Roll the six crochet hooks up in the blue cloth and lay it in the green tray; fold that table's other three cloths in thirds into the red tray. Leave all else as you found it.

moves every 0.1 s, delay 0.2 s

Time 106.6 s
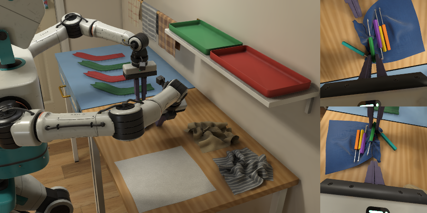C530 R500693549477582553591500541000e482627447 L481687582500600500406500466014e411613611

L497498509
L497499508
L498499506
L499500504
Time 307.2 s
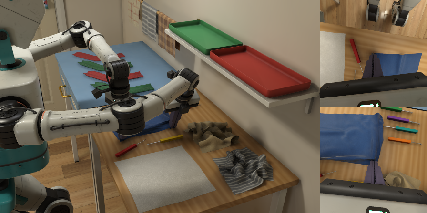C530 R514692545483591537591500540002e481629458 L467690522500600500435500576002e427614584

L492500498499503501500
R502499501500501500500 L491500498499503501500
L491501498499503501500
L491501497500503501500
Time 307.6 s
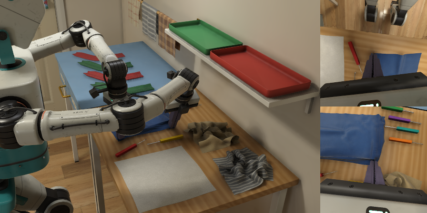C530 R513692545482591537591501541002e481629458 L465690522500600500438500578002e426614586

L490501497500503502500
R500500500500500500500 L500500500500500500500
L502500498499499501500
L499501497
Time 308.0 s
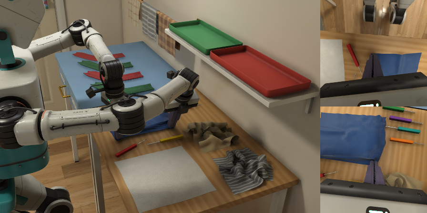C530 R512692544481591536591502542002e481629459 L464690522502600501440500580002e426613586

hold
hold
hold
R501500498497501497500 L496501495499502503500
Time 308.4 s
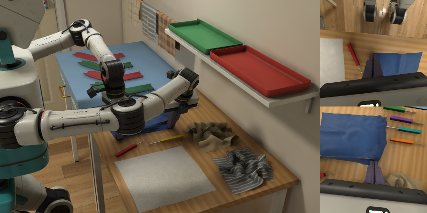C530 R512692544481591536591503542002e481629459 L465690522502600501440500580002e426613586

R499500495494501495500 L494501492499504503500
R497499493493501495500 L493501490499506502500
R496499492492502495500 L491501490499506501500
R495500492492502495500 L490501490499506502500
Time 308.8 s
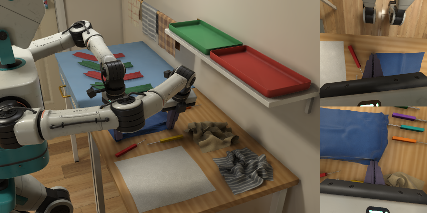C530 R510692542485595529591501541002e481627458 L464691520500600500444500583002e427614585

R495500494492501494500 L490501490499506502500
R494500495492501495500 L490502492499505501500
R494500496491501495500 L489503494499505501500
R495500497491500495500 L489503495499505501500
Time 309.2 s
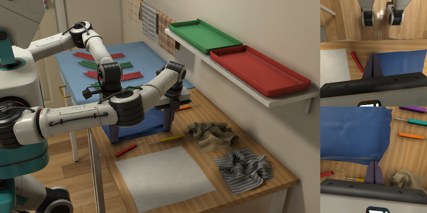C530 R507692539493598517592500540002e481622459 L460691517499600500451500587002e427614583

R495500499491500496500 L490503495500505501500
R498501500493501497500 L492503498
R500501503496501497500 L495504501
R501501504497500497500 L496504502
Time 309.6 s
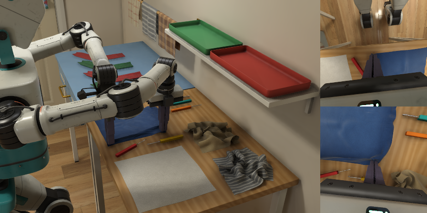C530 R504693538498600504592501540002e479620465 L457692516499600500456499590002e427615583

R502501504497500498500 L495503502
R502500503499501498500 L496502501
hold
hold
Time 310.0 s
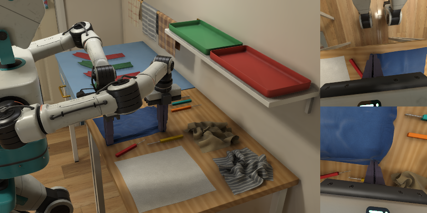C530 R504693539500600500592500540002e478619469 L456693517499600500456500590002e427615585

hold
R503500501 L497502499
R503502501 L497503499
R504502501 L498504499
R504502501500500499507 L498503498499500501510
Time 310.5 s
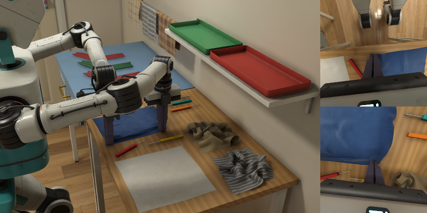C530 R504694539500600500592500540002e478620469 L456694517499600500456500590002e427615585

R505501501 L497502498499500501506
R506501502501501499515 L497502499499500501509
R507501503
R505501503500500500508 L499502501500500501505
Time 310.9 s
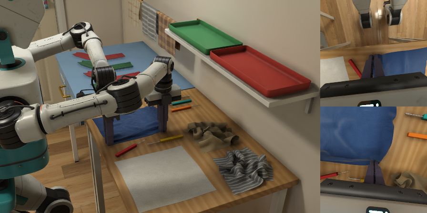C530 R505694540500600500592500540017e478620469 L456694517499600499456500590012e427616585

R506501502
R506501502500500500508 L499502501500500501517
R506501502 L499502501
R505501502500500499509 L499502502500500501505
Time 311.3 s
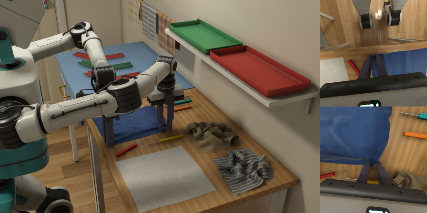C530 R507694541500600500592500539033e478621472 L456694517499600499456500590023e427616586

R506501502 L498502502
R504500502500500500497 L498501502
R502496500 L499497503500498500500
R499491499500500499495 L501492504500495500500
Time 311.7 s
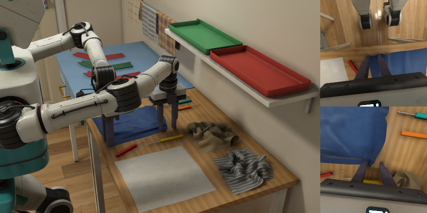C530 R509694542500600500592500540042e477621474 L455694518498600499456500590028e427616586

R496486498 L502487505500494500500
R496484497 L502485507500494500500
R496486497 L502486506500494500500
R496489498 L501489504500495500500
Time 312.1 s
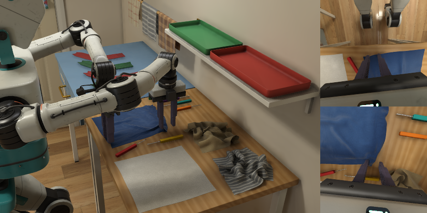C530 R508689541501600500592499540037e477618472 L456689520498600499449500586028e425613588

R498494499 L501494502501497500500
hold
R500500500 L500500500500500500500
hold
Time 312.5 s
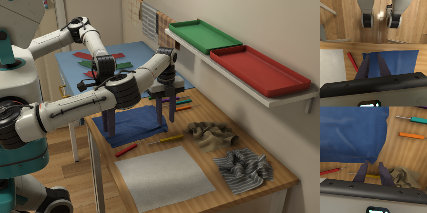C530 R507686540501600500592499539037e477617471 L456686521499600500445499583028e424611589

R499500500501500500495 L500500501500499500500
R497500498502500501500 L501499506499493500500
R494499496503500502491 L501498513498486499497
R489499495504500502500 L500497518497483499500
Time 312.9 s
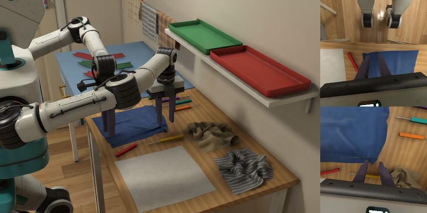C530 R507686540500600501592499540034e478617469 L456686522499600499441500581028e424611590

R487498494504500502496 L500496521497483500500
R485498493504499502500 L500496524497483500500
R484499492504499502497 L500496526498483500497e484495523
R484499492504500503500 L500496527498483500500e483495522
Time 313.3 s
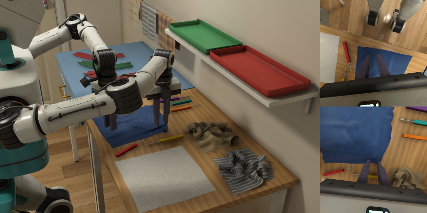C530 R501685537498600508592499540024e479616460 L456684531501600494422504562025e418611600

R485499492505500503496 L501496526497483500500e482498523
R485500492504500503500 L502497526497483500500
R486499493504500502496e499497481 L503497524498483500497
R489499495504500502500 L505499522498483500500
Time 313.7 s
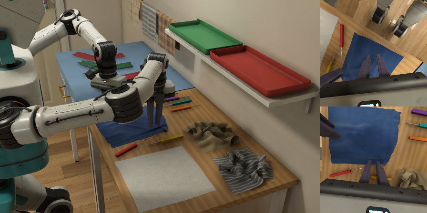C530 R494685533494599514592500540017e480617451 L456683543503599490408507539022e410609610

R491499496504499502500 L508501521498484501500
R495500497 L511502522497485502500
L511503522497485502500
L512503522497484501500
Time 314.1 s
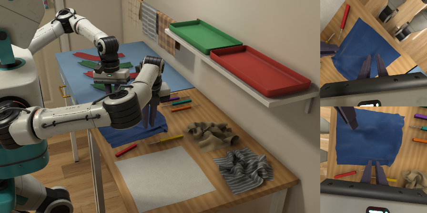C530 R491684531492598519591499541013e480616445 L460683553505599487401507515019e405611616

L513502522498485501497
L513502521498485502500
L512503520497484502500
L511503518497484501500
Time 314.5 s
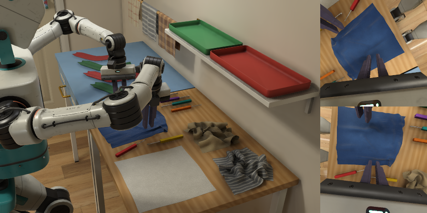C530 R491684531492598519591500541013e480616445 L465684563506599484401504491018e402613619

L510502517497485501500
L509501514497485501500
L507501511498486501500e496498502
L504501506499491501500
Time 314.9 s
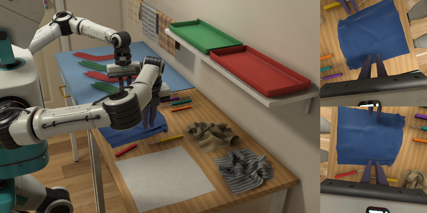C530 R491684531492598519591500541013e480616445 L469685570508598481406501467016e400615622

hold
hold
hold
R493501496498500500503 L491500498502500500500
R486501491497500499506 L482500495504500501504
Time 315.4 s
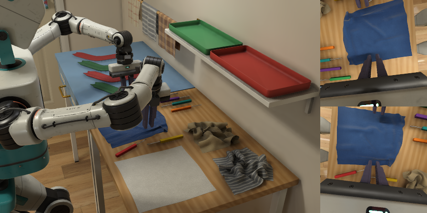C530 R491684531492598519591500541013e480616445 L470685572508598480409500459016e399615622

R480500486496499498500 L476500494504500502500
R477501483496499498509 L472501493504500502507
R475502482495499498500 L468501492505499502500
R474502482495499499512 L467501491505499502503
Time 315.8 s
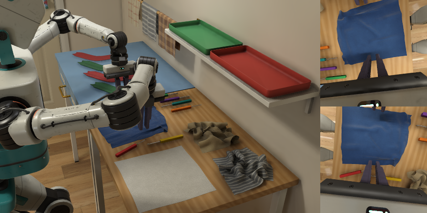C530 R484685527494599514591500542013e479614441 L462685569507599486409500459023e396612623

R475502483496499499500 L470501491504500502500
R477502485496499498500 L473502492503500502500e496491499
R481503488496499499500 L478503493503500502500
R484505491497499500500 L482504494502500502500
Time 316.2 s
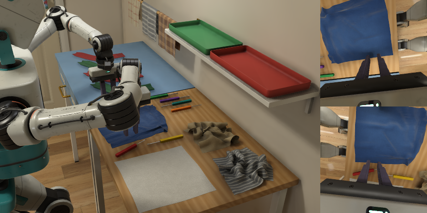C530 R473685519497600508590499543025e478612438 L448686565505600493409501459026e393608624

R486507493498499500500 L485506494502501502500
R487507494 L486507495
R490507495498499500500 L488508495501501501500
R492507496e499496503 L491508496501501501500
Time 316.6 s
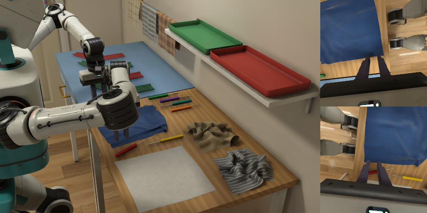C530 R466688515498600504590500544025e478612438 L440688562502600496409501459026e393608623

R495508497e499498503 L495508498
R499508499e501503501 L498508499
R500509500500500500500 L499508500
R500507500 L499507500
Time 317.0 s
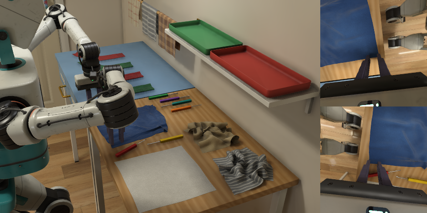C530 R463691513498600503589500545025e478612438 L437691561502600497408500460026e394609623

R500504500 L500504500
hold
hold
L500500500
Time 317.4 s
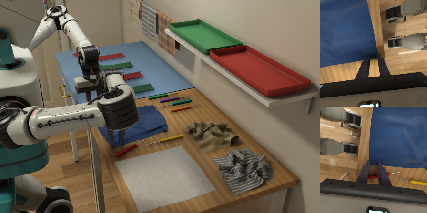C530 R463694513498600503589500545025e478613439 L437694561501600497408500460026e394609623

hold
R500501500 L500501500
R500503500 L500502500
R500504500
R499503500 L500501500501500500500
R499504500 L500502500
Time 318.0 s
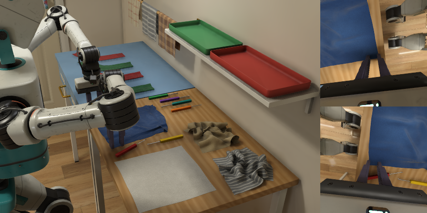C530 R463694513499600503589500545025e478613439 L437694561501600497408500460026e395610623

R500504500500500500497 L500502500500500500497
hold
R500503500
hold
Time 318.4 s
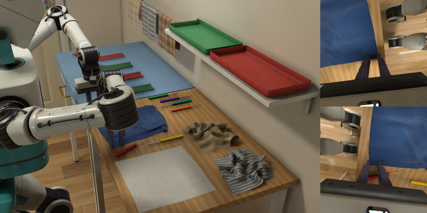C530 R463694513499600503589500545023e478613439 L437694561502600498408501460026e395609623

hold
hold
R500503500500500500497 L500502500500500500497
hold
R500503500500500500497 L500503500500500500497
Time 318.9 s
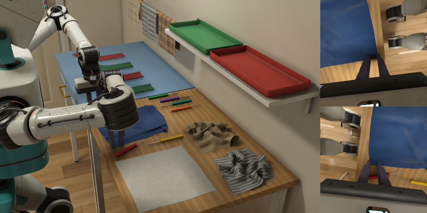C530 R463694513499600503589500545020e478613439 L437694561502600498408501460020e395609623

L500502500
R500503500500500500497 L500502500500500500497
hold
R500503500500500501497 L501502500500500500497
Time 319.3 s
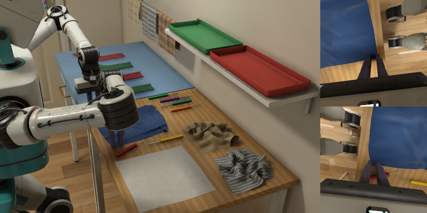C530 R463694513499600503589500545015e478613439 L437694561501600498408501460014e395609623

hold
R500503500500500500497 L500502500500500500497
hold
R500503500500500500495 L500503500499500500495
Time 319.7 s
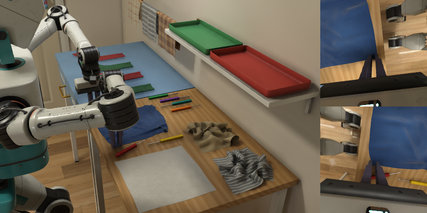C530 R463694513499600503589500545009e478613439 L437694561501600498408501460008e395609623

R500503500500500500495
L501502501500500500500
hold
hold
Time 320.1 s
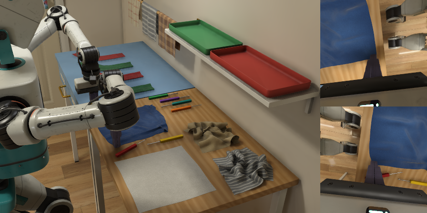C530 R463694513499600503589500545000e478613439 L437694561502600498408501460000e395610623

L500503500
hold
hold
R500504500
L500502500
R500503500
hold
L500503500
hold
hold
hold
L500502500
hold
hold
L500503500
hold
hold
R500504500
hold
R500503500
hold
L500502500
hold
hold
L500503500
hold
hold
hold
R500504500
hold
R500503500 L500502500
hold
L500503500
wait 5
R500504500 L500502500
hold
R500503500
L500503500
hold
hold
hold
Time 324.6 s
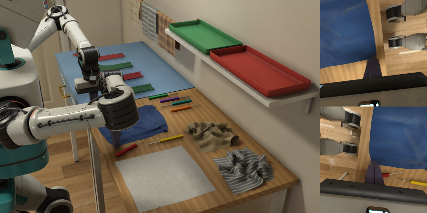C530 R463694513499600503589499545000e478613439 L437694561502600498408501460000e395610623

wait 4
R500500500 L500499501
R500497500 L500496501
R500493500 L500493500
R500491500500501500517 L500492500500500500517
R500494500499503500500 L500494500500502500500
R499497500499506500534 L500496499500504501534
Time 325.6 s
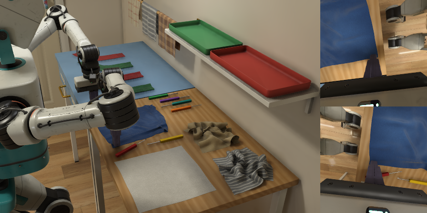C530 R463692513499600503590500544000e478612439 L437691561502600498408501460000e394609623

R499498501499508500500 L500498498500504501500
R499498501499507501500 L500499498500504500500
R499499500500504501500 L500499500500503500500
R500500500500502500500 L500500500
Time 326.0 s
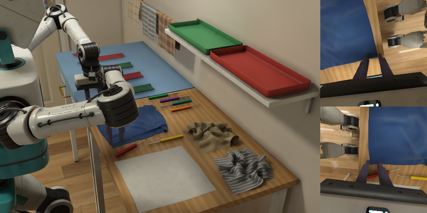C530 R463690513499600501594501535034e478611440 L437690560501600498406500465034e395608623

hold
hold
hold
L500500500
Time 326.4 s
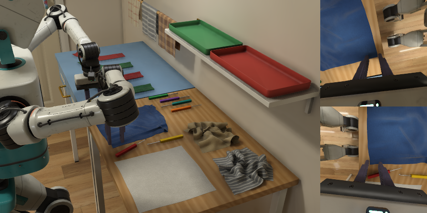C530 R463690513499600501594501533034e478611440 L437690560501600498406500466034e395608623

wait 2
R501500503500504499500 L503500500501505500500
R502500506499509499503 L506500499502509500503
R503500508499511499500 L507501498502511501500
R503500507499510499500 L506501498501510501500
R502501505500507500500 L504502499501506500500
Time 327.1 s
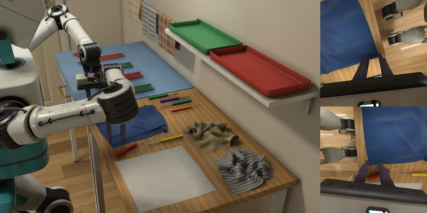C530 R463690516500600500597500523034e478610443 L439690560500600500403500477034e397609621

R501503503 L503503499
R501505502 L502504499
R500505502 L501505499
R500504501 L500505499
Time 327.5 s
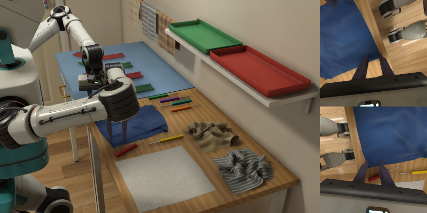C530 R464692517500600500599500517037e478610445 L440691560500600501402500483037e399609620

R500503501 L500504500
L501502500
hold
L500500500
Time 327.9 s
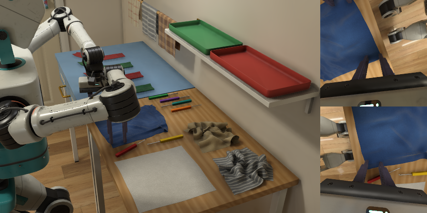C530 R464693518500600500599500517037e478611445 L441693559500600501402500483037e400610620

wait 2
R500502500 L500501500
R500503500
R500504500 L500502500
R500504500500500500497 L500502500
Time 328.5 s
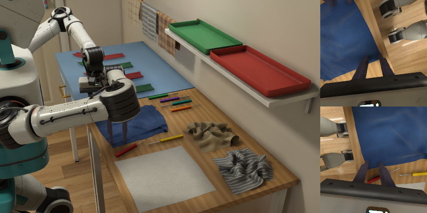C530 R464693518500600500599500517037e479611445 L441693559500600501402500482037e400610620

R500504499500500500509
R500504499 L500501500
R500505499 L500502500
R500505499499500500505 L500502500500500500495
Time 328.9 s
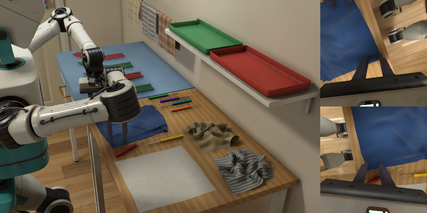C530 R464694518500600501599500517037e479612445 L441694559500600501402500482037e400610620

R500504499
R500504499500500500500 L500502500
hold
hold
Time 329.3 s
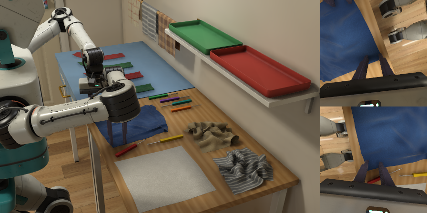C530 R464694518500600500599500517032e479612446 L441694559500600501402500483034e400611620

hold
R500503500500500500496 L500502500500500500496
hold
R500504499500500500496 L500503500500500500496
